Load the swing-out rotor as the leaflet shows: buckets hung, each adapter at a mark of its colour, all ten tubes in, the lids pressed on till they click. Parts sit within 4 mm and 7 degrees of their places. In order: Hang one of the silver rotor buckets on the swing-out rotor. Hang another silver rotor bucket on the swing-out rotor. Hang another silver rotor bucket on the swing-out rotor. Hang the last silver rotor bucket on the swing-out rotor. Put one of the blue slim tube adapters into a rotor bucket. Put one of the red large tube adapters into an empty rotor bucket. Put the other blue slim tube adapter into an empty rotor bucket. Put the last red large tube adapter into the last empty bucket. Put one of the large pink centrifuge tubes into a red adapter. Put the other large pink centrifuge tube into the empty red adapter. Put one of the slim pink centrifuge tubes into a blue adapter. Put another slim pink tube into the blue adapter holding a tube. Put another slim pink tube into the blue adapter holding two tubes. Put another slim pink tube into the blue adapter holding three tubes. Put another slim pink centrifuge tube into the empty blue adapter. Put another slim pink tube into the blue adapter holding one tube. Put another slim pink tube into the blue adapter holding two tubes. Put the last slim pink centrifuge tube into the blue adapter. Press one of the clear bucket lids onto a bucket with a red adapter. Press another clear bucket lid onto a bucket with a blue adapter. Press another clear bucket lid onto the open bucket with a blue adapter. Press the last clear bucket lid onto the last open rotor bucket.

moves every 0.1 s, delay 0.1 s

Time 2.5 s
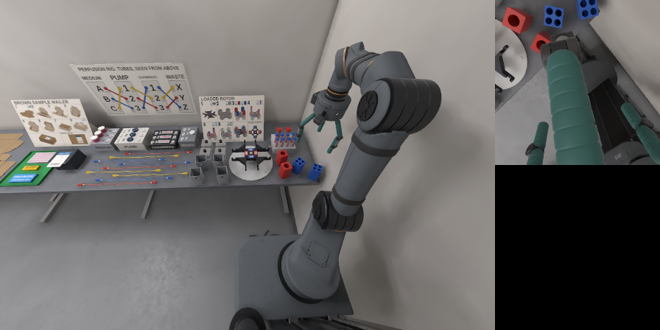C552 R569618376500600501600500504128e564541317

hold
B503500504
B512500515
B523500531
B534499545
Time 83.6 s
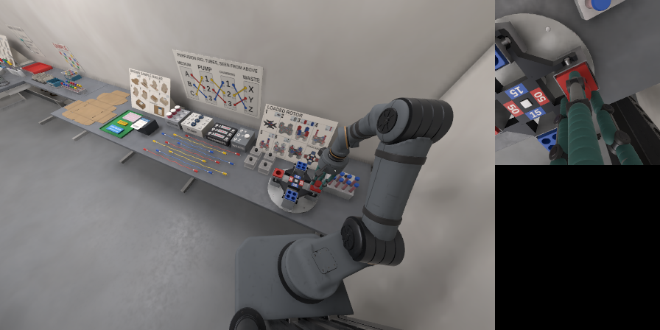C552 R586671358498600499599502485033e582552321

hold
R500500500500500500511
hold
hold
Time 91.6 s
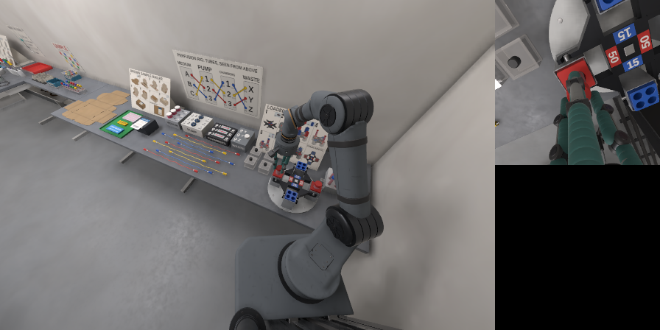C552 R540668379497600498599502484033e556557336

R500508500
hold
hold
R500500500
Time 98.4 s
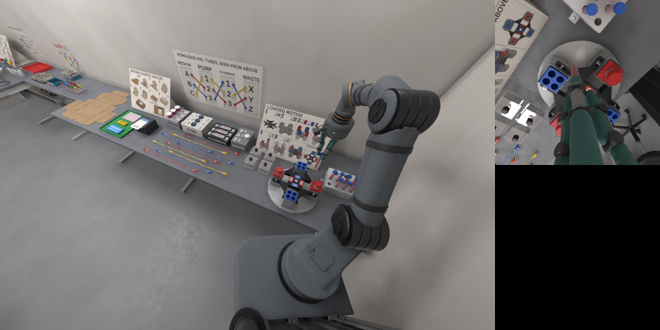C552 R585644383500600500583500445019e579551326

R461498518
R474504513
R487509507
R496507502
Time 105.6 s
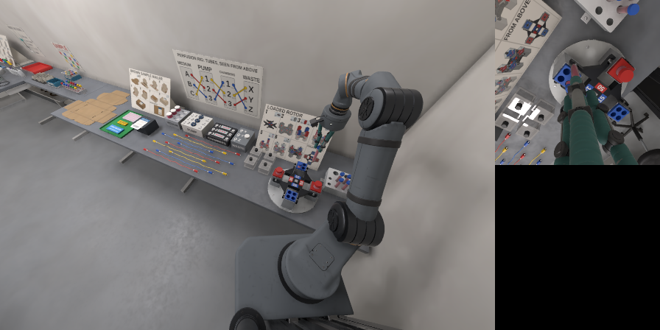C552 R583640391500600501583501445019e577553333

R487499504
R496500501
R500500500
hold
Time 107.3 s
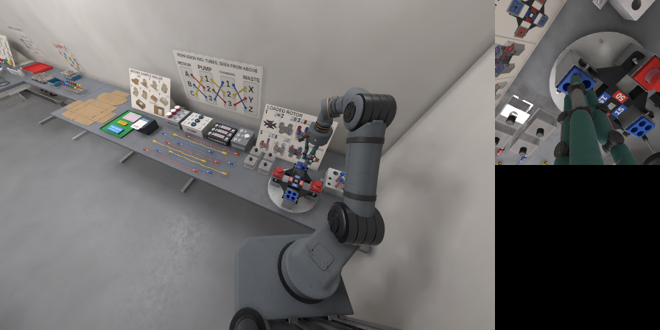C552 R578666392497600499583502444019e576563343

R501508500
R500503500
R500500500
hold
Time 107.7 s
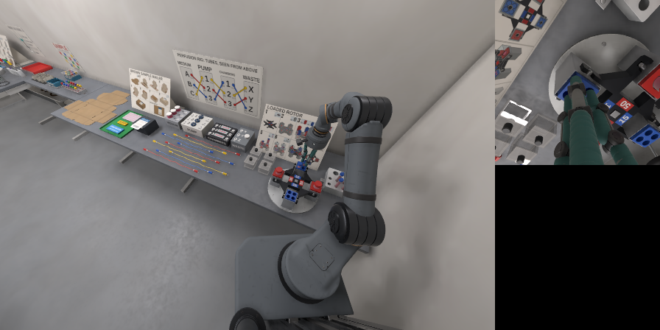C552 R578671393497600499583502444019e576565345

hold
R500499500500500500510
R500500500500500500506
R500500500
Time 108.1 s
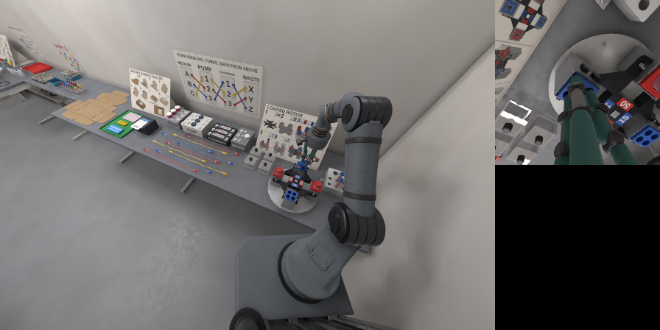C552 R578671393497600499583502444021e576565345

hold
R500498500
R500490500
R501480499
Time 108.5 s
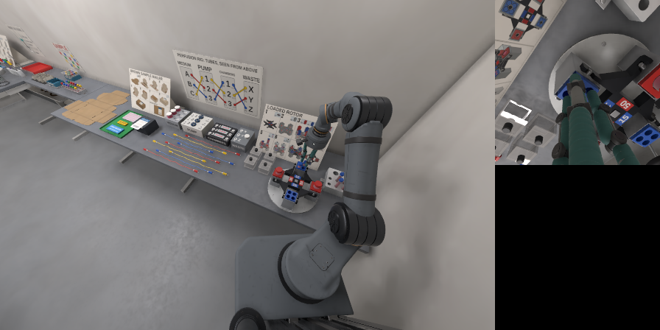C552 R578671393497600499583502444026e576565344

R505468496e503488485
R512463492
R523471485500500499500
R532487480500500499503
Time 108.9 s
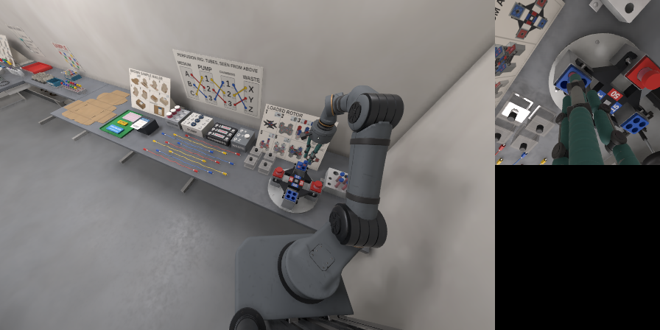C552 R581658391497600500583502444026e577559339

R538502476
R542512474500500499500
R542516473
R541517473
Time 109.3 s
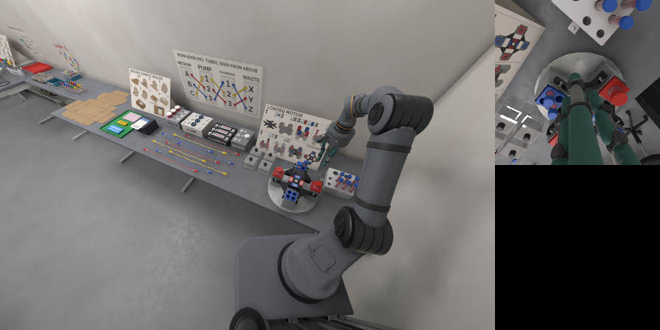C552 R596657381499600500583501444029e585556330

R540517474500500499500
R539516475
R530512481501500499500
R520508487
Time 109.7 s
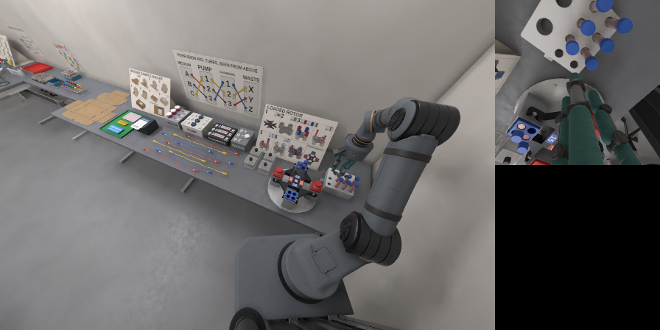C552 R615665369499600500583501444029e597558324

R510504494
hold
hold
hold
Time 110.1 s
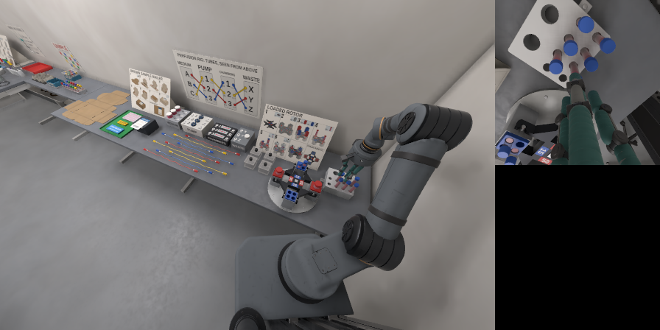C552 R619667366500600501583501444029e599558323

R500507500
R500515500
R501518500499499500500
R501515501499499500485
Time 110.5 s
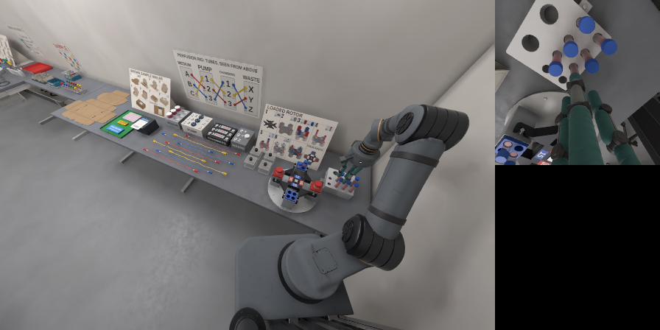C552 R619670366500600501583500444029e599560324

R500510501
R500505500
hold
hold
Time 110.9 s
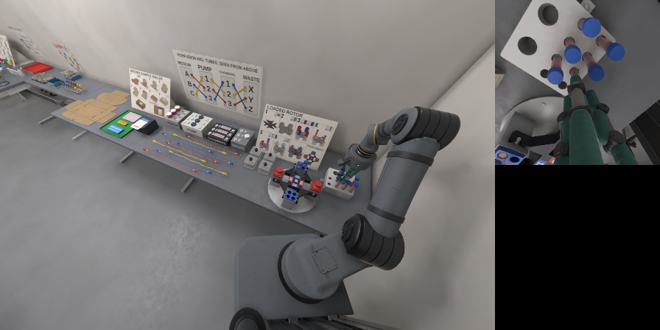C552 R620675367500600500583500445021e600562327

hold
hold
R500491500
R500479500
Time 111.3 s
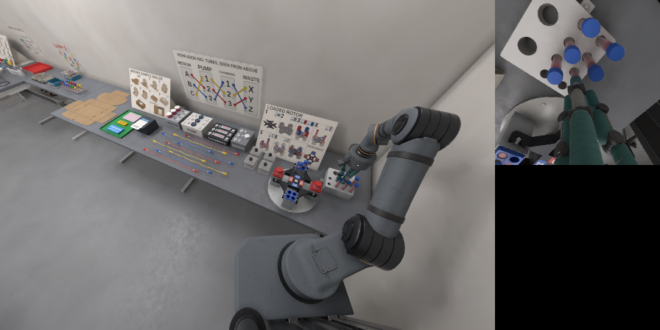C552 R620675367500600500583500445020e600562327

R500467500
R499460500
R495458503500500500500
R489460506e488488489
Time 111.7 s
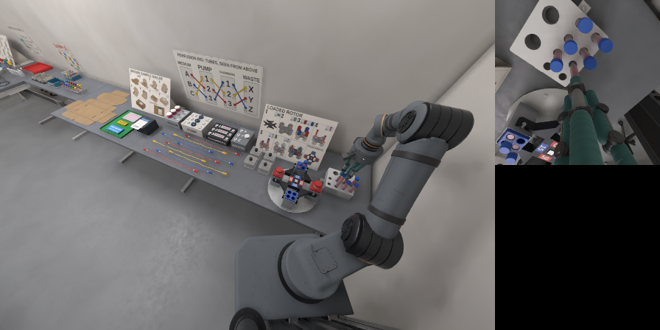C552 R620662366500600501583500445020e597556322

R478464510
R469469514
R460479518499500500500
R455486521
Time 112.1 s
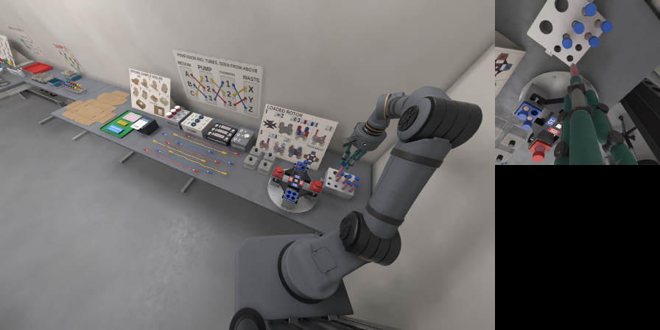C552 R611646370500600501583500445020e590551319

R453491522
R454492522
R455493521500500500500
R456493520
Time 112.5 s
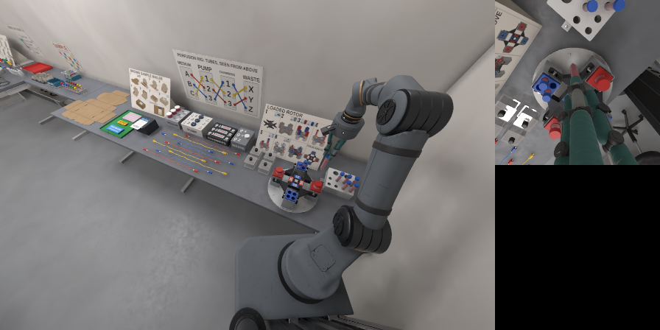C552 R591641379500600500583500445020e580550324

R465495516
R477497511
R490499504
R497499501
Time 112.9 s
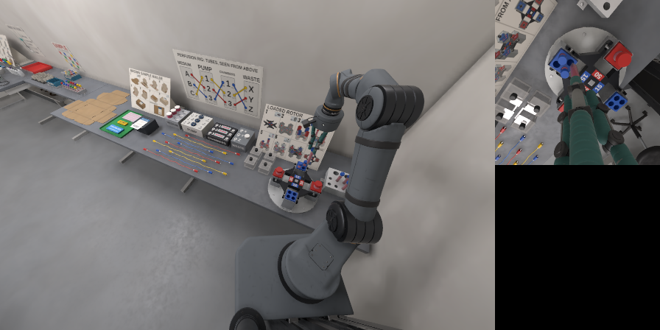C552 R576639386501600500583499445020e572550330

hold
hold
R501504501499500502500
R501508501498499503500
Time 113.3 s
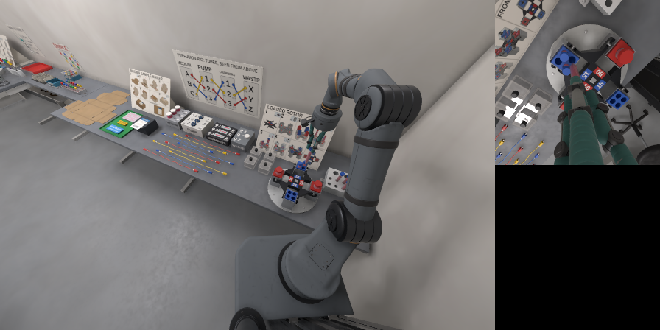C552 R575638387500600500583500445020e572550330

R501515501
R501520501500500501500
R500523500
R500523499
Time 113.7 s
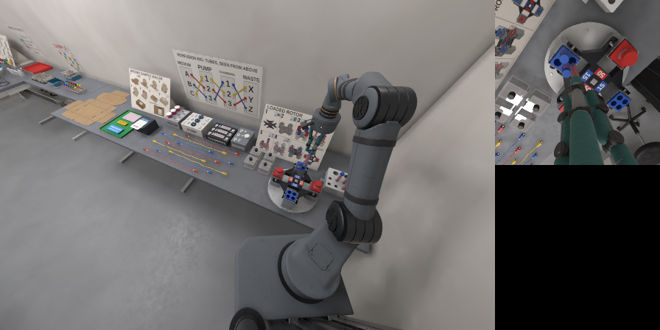C552 R576644387497600498584501445020e573553333

R500528499e504511507
R500533500500500500500
R500533500
R500528500
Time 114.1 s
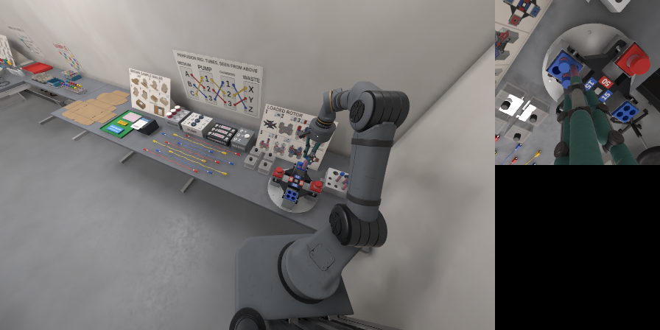C552 R575657387497600498584501445020e574557337

R500521500
R500515500
R500507500
hold
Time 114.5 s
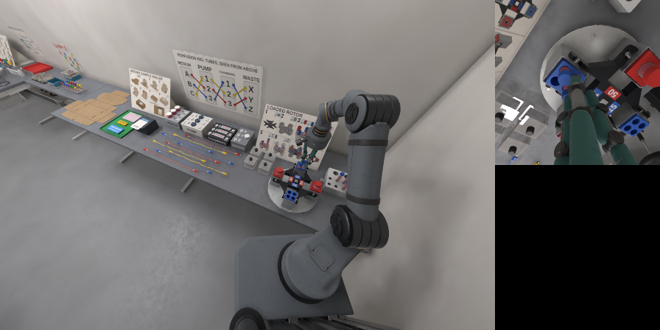C552 R575667387497600498584501445020e575561340

hold
hold
hold
hold
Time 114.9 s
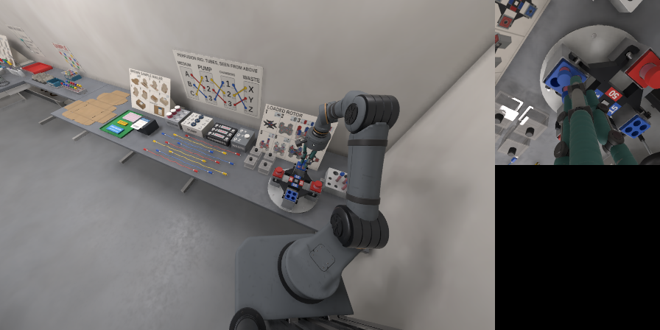C552 R575667387497600498584501445020e575561340

hold
R500500500500500500510
R500500500500500500506
hold
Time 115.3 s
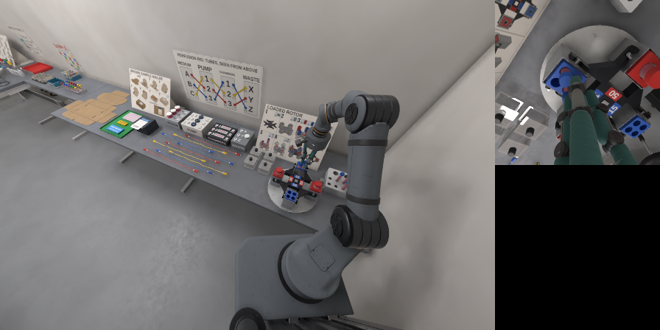C552 R576667387497600498584501445020e575561340

hold
hold
R502493500
R505483499
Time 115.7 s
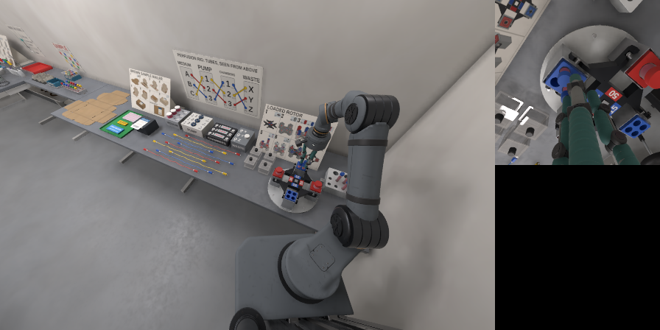C552 R576667387497600498584501445026e575561340

R515481497
R527486493500500499503
R540496490
R549504489501500499500
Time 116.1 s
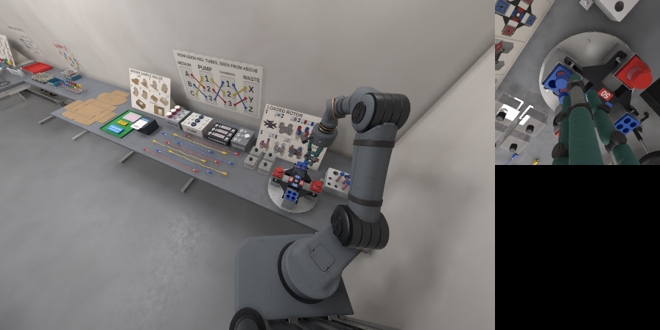C552 R582661386498600498584501445026e578558336

R552509488
R552510487
R553510488501500499500
R551509488
